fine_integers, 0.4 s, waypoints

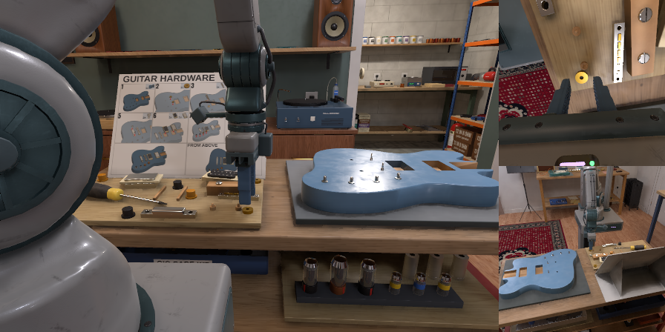R 412 -111 913, -1 0 -100, 99 -13 -1, 32. Camera -96 -152 1134, 95 7 -31, 7 -100 -2
41200,-11107,91318,-23561,-20662,92,3221

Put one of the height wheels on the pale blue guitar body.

41111,-11100,88605,-23591,-20646,89,3221
